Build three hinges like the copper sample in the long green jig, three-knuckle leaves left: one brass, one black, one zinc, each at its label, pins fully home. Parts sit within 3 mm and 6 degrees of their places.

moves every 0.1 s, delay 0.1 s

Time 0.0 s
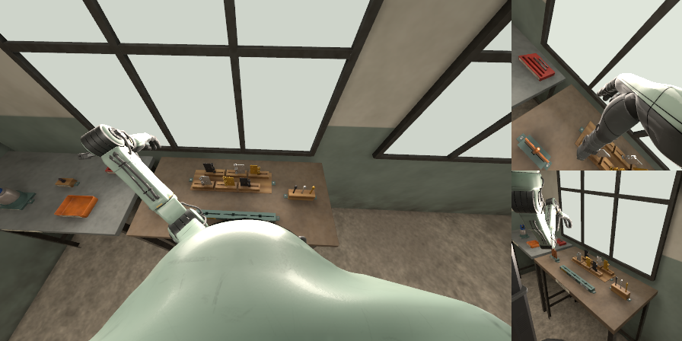C556 R384642359500600500481500598115t519487648i527625649m505626650r484626645e445639287

hold
Rm500498500
Ri497500500m500477498r500488501
Ri495500500m501448482r500451492
Ri493500499m502436455r502430465
Rm502454450r503441438
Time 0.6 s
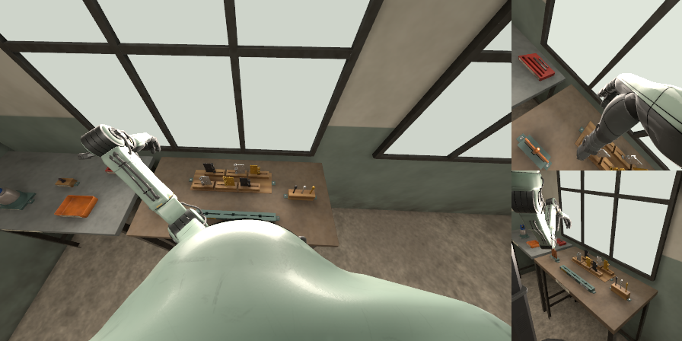C556 R384642359500600500481500598098t519487648i523624649m506585640r483592643e445639287

Rm502480464r504472445
Rm501495486
Rm500498492r500500491
Rm500500494
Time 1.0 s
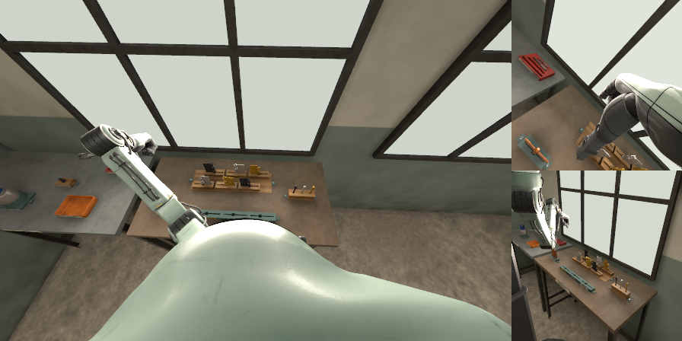C556 R384642359500600500481500598080t520487647i520621650m508553595r487548581e445639287

R500497500m500500496
R500491500e500491500
R500482500e500482500
R500476500e499478501
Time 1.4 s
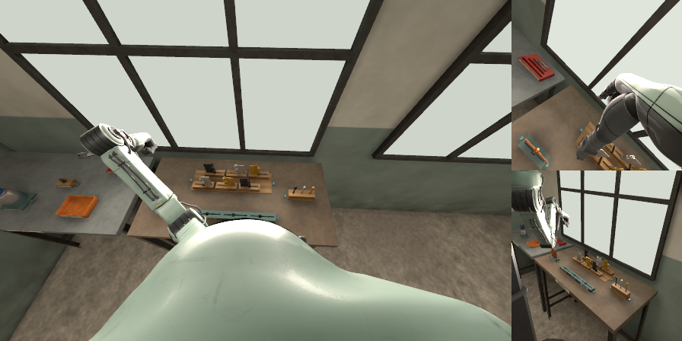C556 R384641359500600500481500598080t520487647i520621650m508553590r487548580e445640287

R501476500e499479501
R501478500e499479501
R500481500e500480500
R500481500e500480500
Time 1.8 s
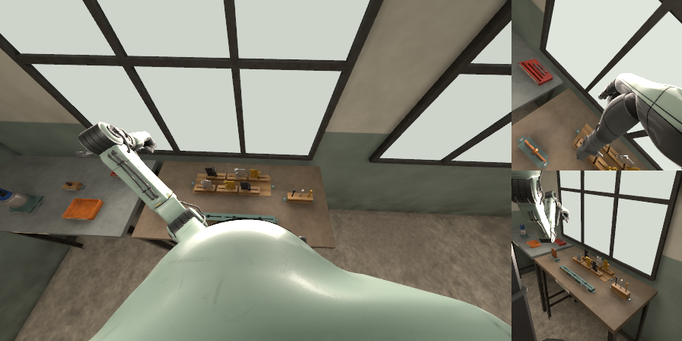C556 R384640359500600500481500598080t520487647i520621650m508552590r487548580e444640288

R500484500e501482499
R500491500e502488498
hold
hold
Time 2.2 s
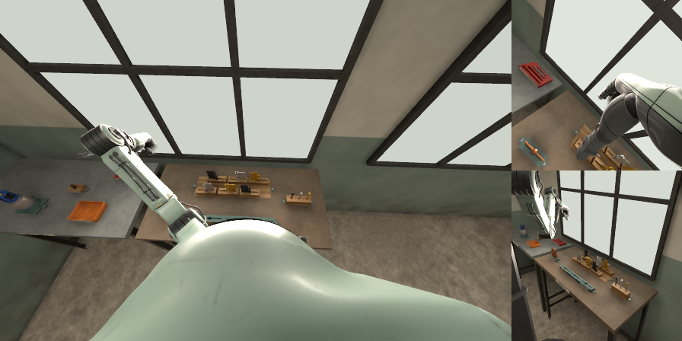C556 R384642359500600500481500598080t520487647i520621650m508552590r487548580e444639287

hold
hold
R512502499t500501500i499500500
R525506498501500500500t500504501i500497500
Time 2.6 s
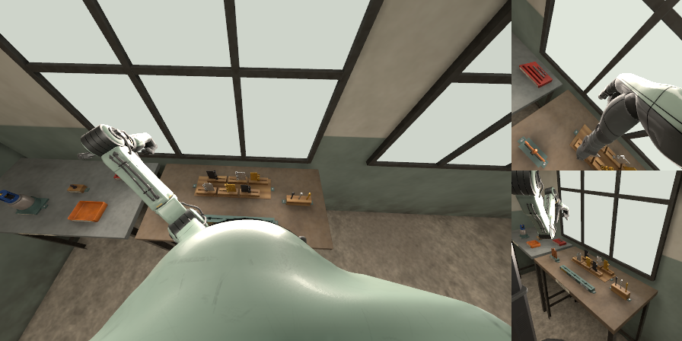C556 R385642359500600500481500598080t520487647i520621650m508552590r487548580e445639287

R541511497t500507501i500494500
R554513497501500500500t500509501i500491500
R562516496502500500500t500510501i500490500
R565517496502501499500t500510500i500490500
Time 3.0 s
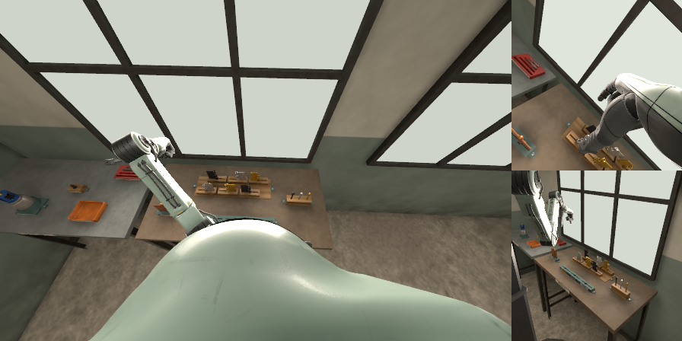C556 R405647358499600502481498598067t520496649i520612650m508552590r487548580e456647284

R565517495502501499500t500511500i500490500
R564517494502500499500t500510500i500496500
R564518491502500499500t500508500i500496500
R565517490502501499500t500506500i501492500m500500499r500500499
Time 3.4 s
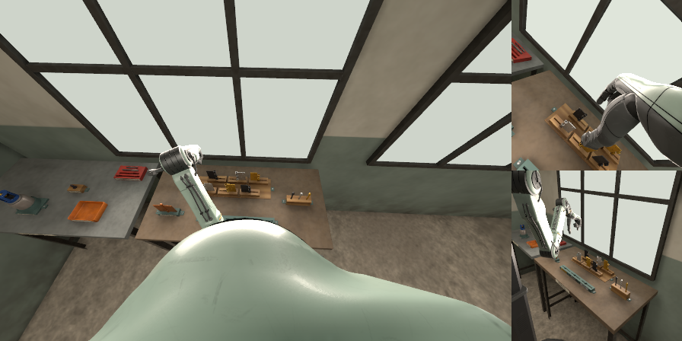C556 R434655356500600506481494598049t520508649i520602650m508552590r487548580e475658274

R565517490502501499500t500498500i500499500m500500499
R564517490503500499500t499500500i499500500m501500500
R560516489503501499500t499501500i499503500m500500501
R556515488503501499500r500500501
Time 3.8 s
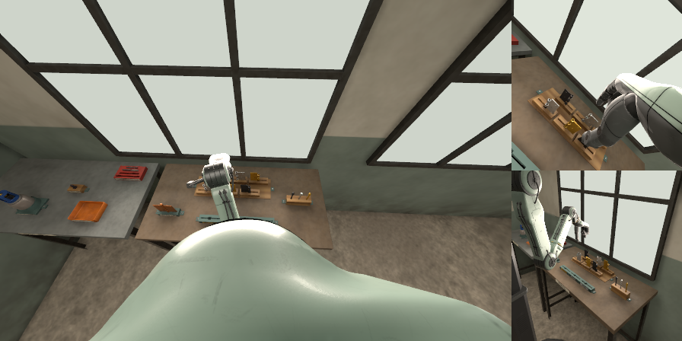C556 R462662351500599510482490598046t519510649i519599650m508552589r487548579e491664257

R552515489503501499500t500502500
R548514489503501499500
R546513488503501499500
R545512489503501498500
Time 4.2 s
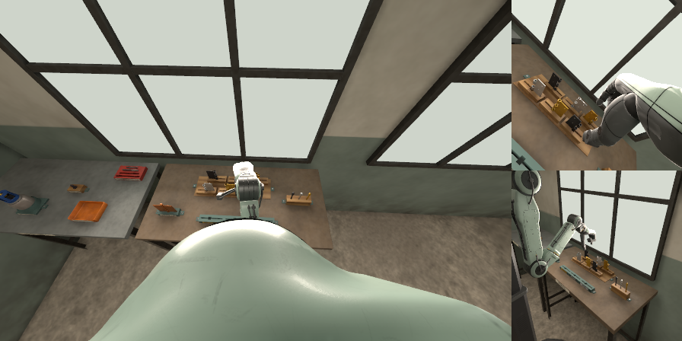C556 R485668347500599515483485597044t519512649i519600650m508552590r487548580e496665241

R543512489503500498500
R542512489502500499500
R541511489502501499500
R541511488503501499500
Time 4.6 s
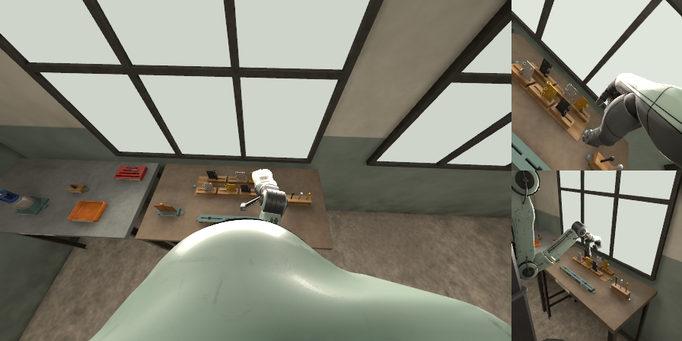C556 R505673342501598519483481597044t519513649i519600650m508553590r487548580e493664231

R541512487503501499500
R542511486503501499500
R541511486503501499500
R541512486503501499500
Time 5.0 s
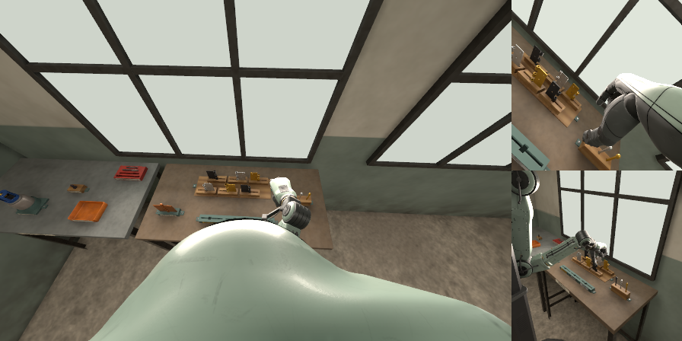C556 R523678336502597525484476596044t519513649i519600650m508553590r487548580e487664229

R543512486502501499500
R544512485503501499500
R539511487
R530508490501501499500
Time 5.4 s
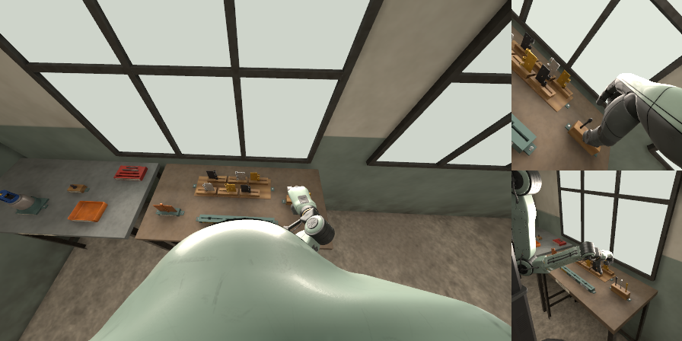C556 R542684330502595530484471594044t519513649i519600650m508553590r487548580e485664234

R517505494501500499500
R506502498
hold
hold
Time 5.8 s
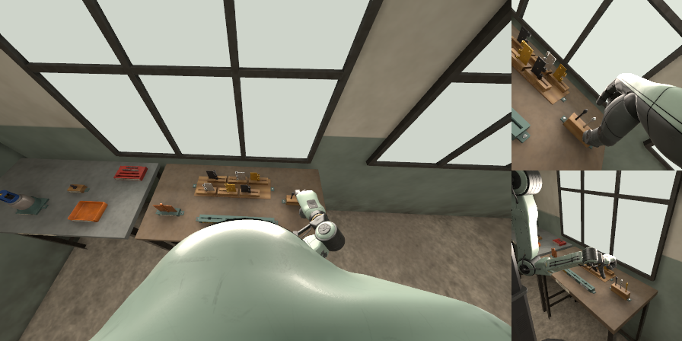C556 R549685328503595531484470594044t519513649i519600650m508553590r487548580e488664238

hold
hold
B500500498
B500500492
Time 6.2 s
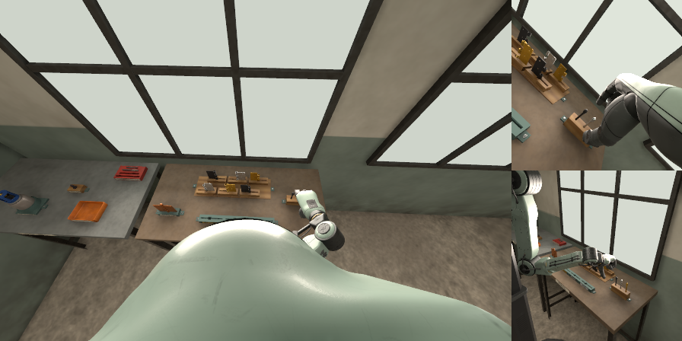C556 R549685328503595531484470594044t519513649i519600650m508553590r487548580e488664237

B500500483
B500500474
R501500500 B500500467
B500500460
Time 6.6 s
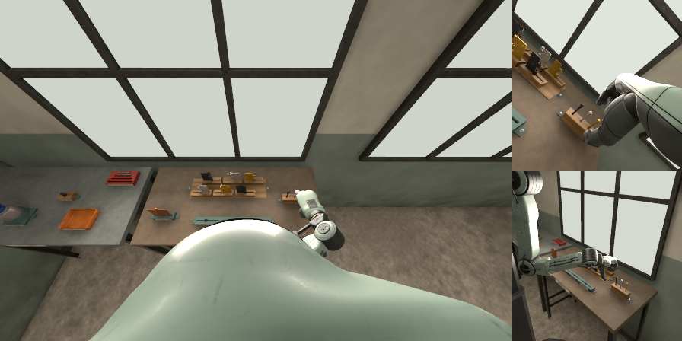C556 R549685328503595531484470594044t519513649i519600650m508553590r487548580e488664237

R501500499 B500500454
R501500499500501500500 B500500448
B500500444
B500500440
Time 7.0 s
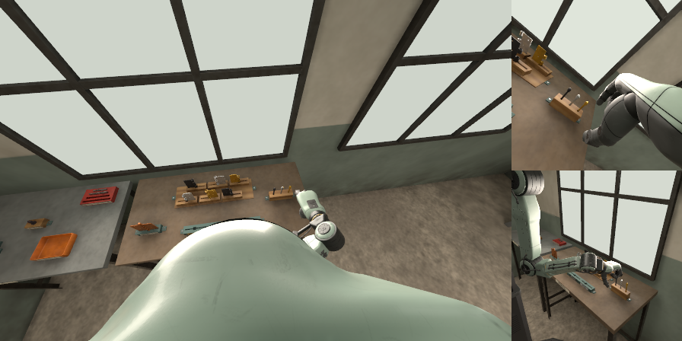C556 R549685327504595531485470594044t519513649i519600650m508553590r487548580e487664237

B500500437
B500500435
B500500435
B500500436
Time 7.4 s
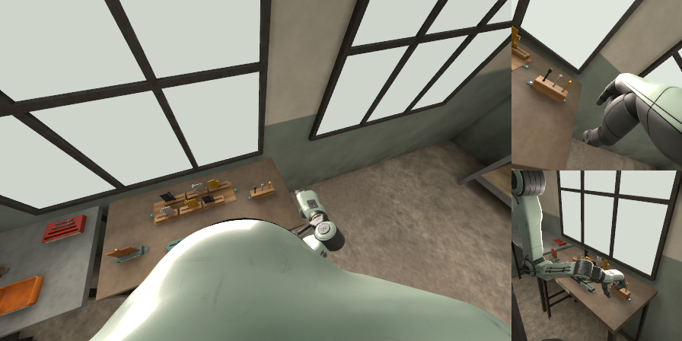C556 R549685327504595531485470594044t519513649i519600650m508553590r487548580e487664237

B500500437
B500500439
B500500443
B500500448
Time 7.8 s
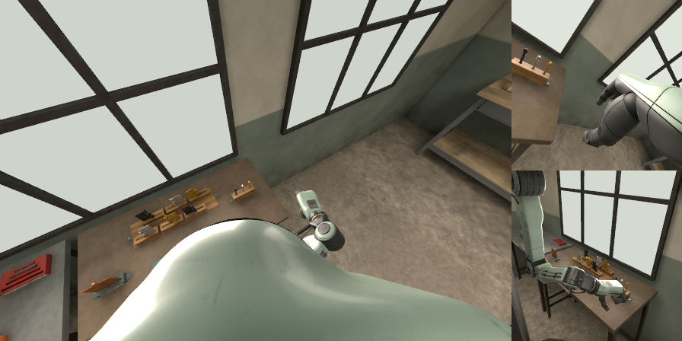C556 R549685327504595531485470594044t519513649i519600650m508553590r487548580e487664237

B500500453
B500500460
B500500467
R499500500 B500500474
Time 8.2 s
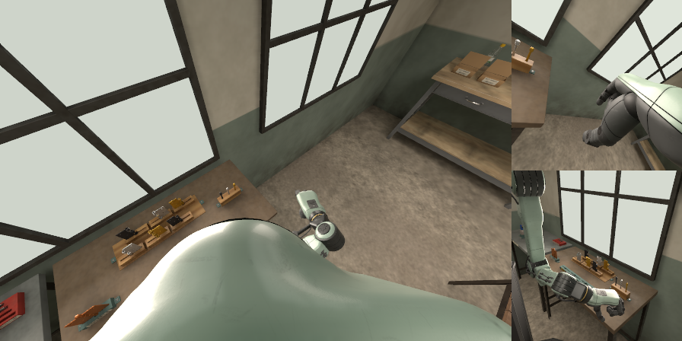C556 R549685327503595531485470594044t519513649i519600650m508553590r487548580e487664237

B500500482
R499500501 B500500490
B498500499
B492500507
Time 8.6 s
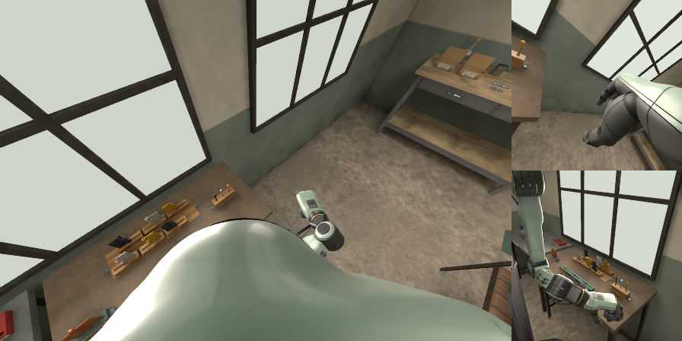C556 R549685328504595531485470594044t519513649i519600650m508553590r487548580e487664237

B483500516
B473499525
R500498496500499500500 B464499533
R499498497 B456499537
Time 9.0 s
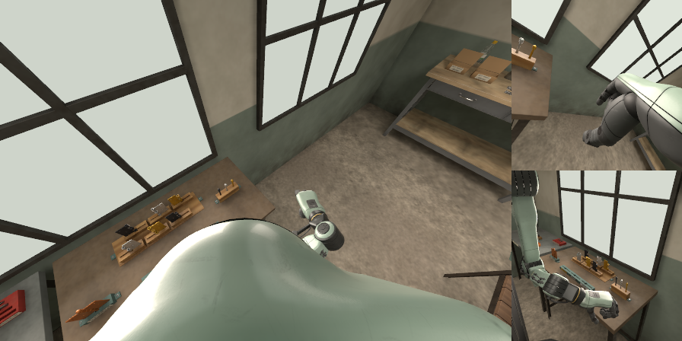C556 R549686327504595530485471594044t519513649i519600650m508553590r487548580e487664239

B451498543
B446498548
B443497549
B442497551
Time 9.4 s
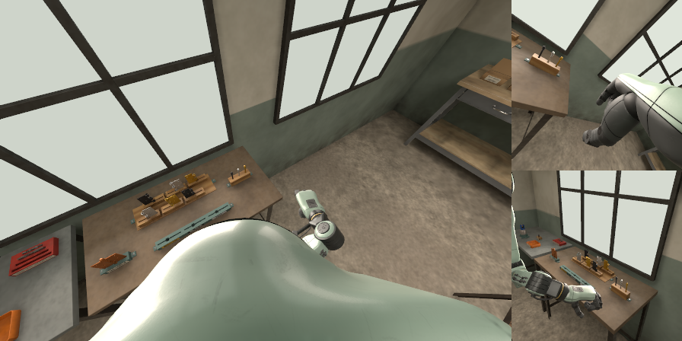C556 R549685328504595530484471594044t519513649i519600650m508553590r487548580e488664240

B442497550
B444497548
B447498545
B452498540
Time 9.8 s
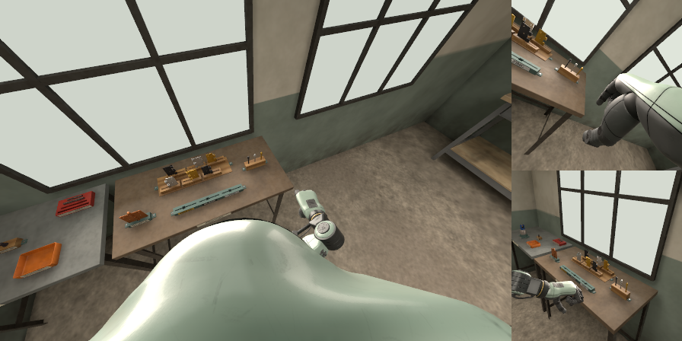C556 R549685328503595531484470594044t519513649i519600650m508553590r487548580e488664241

B459498536
B467499530
B475499520
R501501502500500500500 B484499513
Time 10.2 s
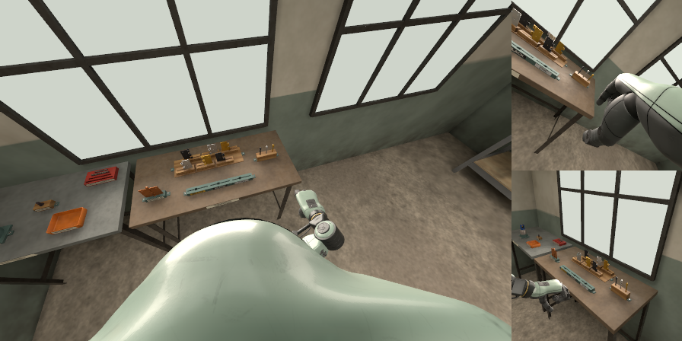C556 R549685328503595531484470594044t519513649i519600650m508553590r487548580e487665240

B495499506
B506499506
B516500515
B527500527
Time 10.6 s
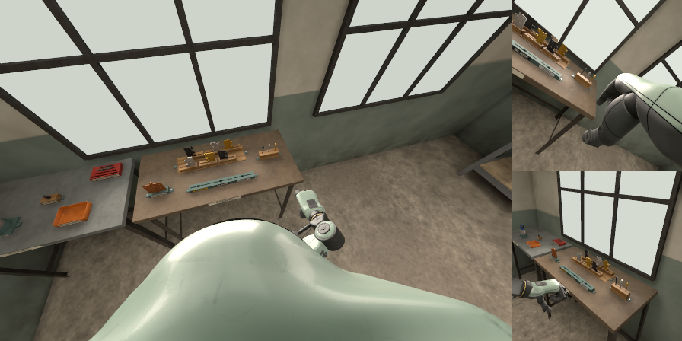C556 R549685328503595531484470594044t519513649i519600650m508553590r487548580e487665238

R498501503 B537501536
B545502544
B550502549
B554502551
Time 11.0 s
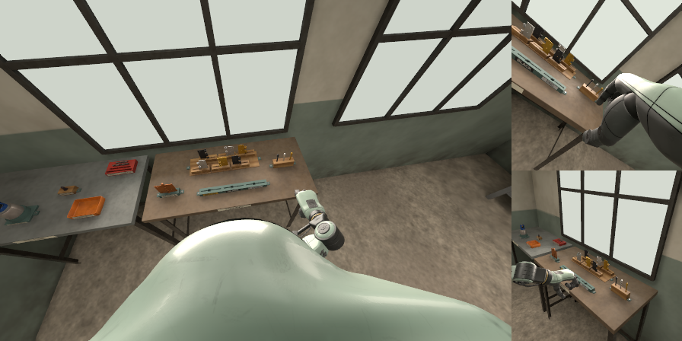C556 R548685328503595531484470594044t519513649i519600650m508553590r487548580e488664235

B556503553
B555503553
B552503548
B547502542
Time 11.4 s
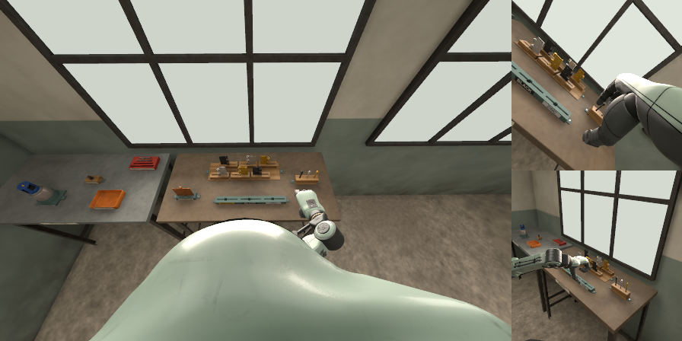C556 R549685328503595531484470594044t519513649i519600650m508553590r487548580e488664234

B540502535
B531501528
B520501518
R501499497 B509501508
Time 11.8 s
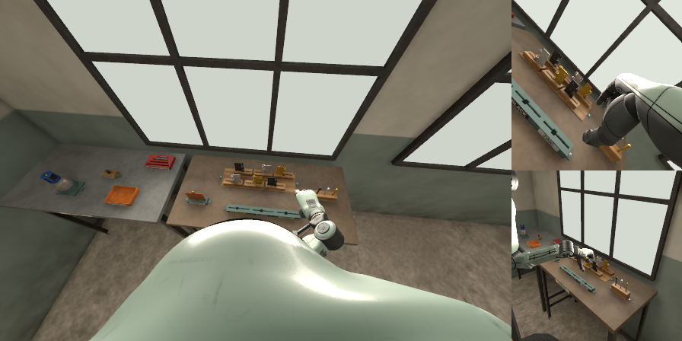C556 R549685327504595530484471594044t519513649i519600650m508553590r487548580e488664235

hold
hold
hold
hold
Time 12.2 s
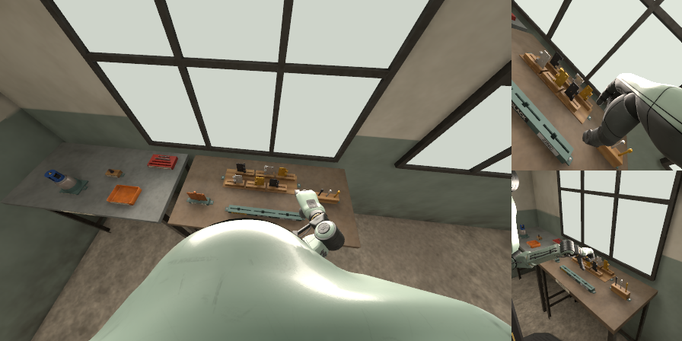C556 R549685328503595531484470594044t519513649i519600650m508553590r487548580e487665238

hold
hold
hold
B500500500
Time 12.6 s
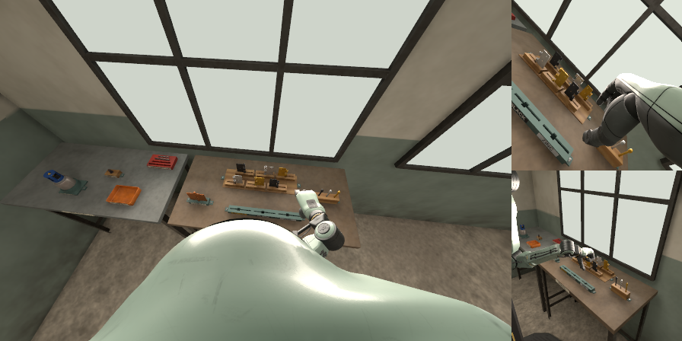C556 R549685328503595531484470594044t519513649i519600650m508553590r487548580e488664237

hold
hold
R495502509499507501500i500499500
R490503517497514502500t501504500i501496500m500500499r500500499
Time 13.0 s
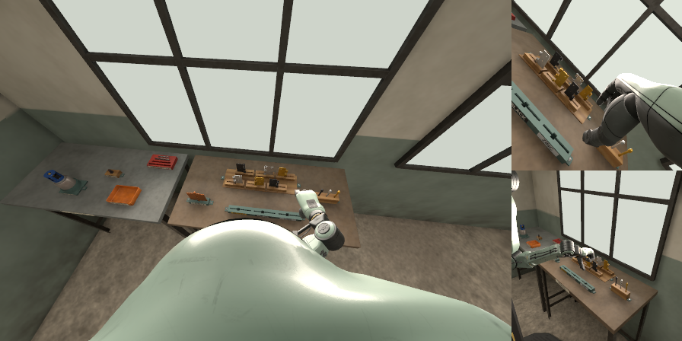C556 R549685328504595530486470594044t519513649i519600650m508553590r487548580e488664237

R487503520497517501500t500501500i500499500
R487503520498518501500t501505500i501495500
R486503521498519502500t500499500i500501500
R487503522498519502500r500500501
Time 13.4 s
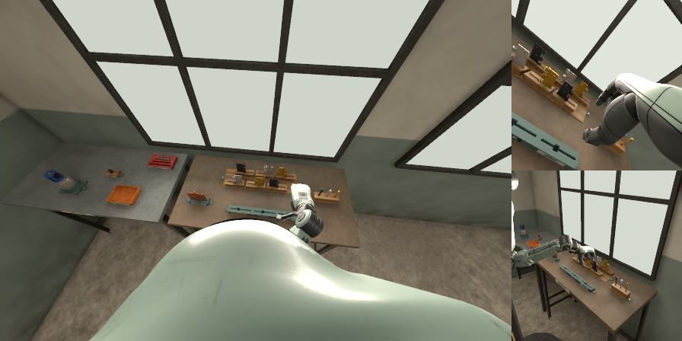C556 R544687337508597524512475596039t520516649i520596650m508553589r487548579e486664232

R487503521498518502500
R486503521498518502500
R486503521498518502500
R486503520499517502500
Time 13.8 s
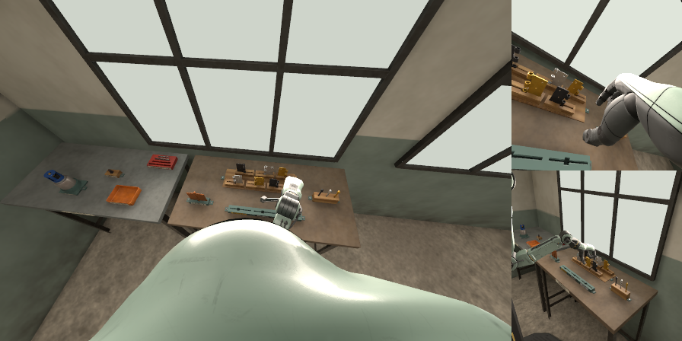C556 R537689346511598517539480590042t519514649i520598650m508553589r487548580e490664231

R486503520499517502500
R486504520498519503500
R483505523498522504500
R480505525499524504500
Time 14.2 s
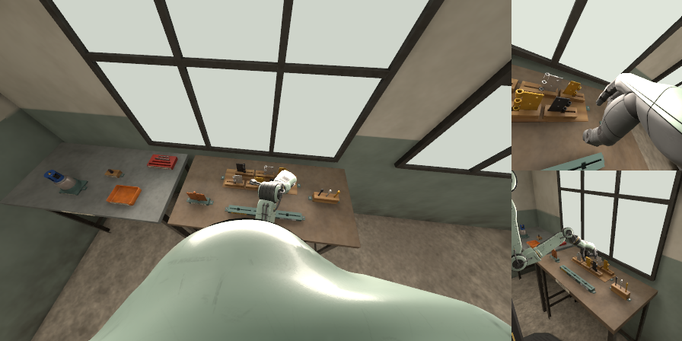C556 R531691355511599512564484575042t519514649i520598650m508553589r487548580e495665239

R479505525499524504500
R477506525499525505500
R473507526500529506500
R469508527500532506500
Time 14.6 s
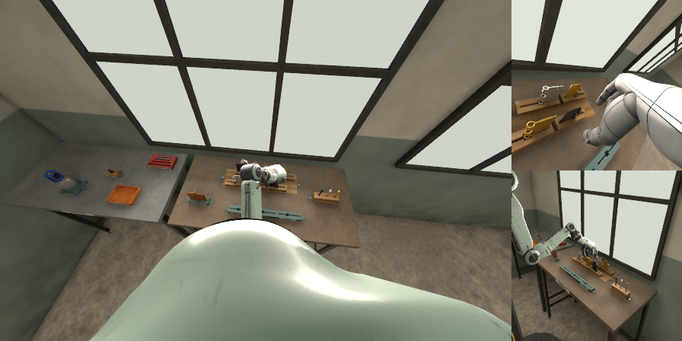C556 R521693366507599507589490544042t519514649i520598650m508553589r487548580e496664258

R468508526500532506500
R469508523501530506500
R473509517502524505500
R484512509501515503500
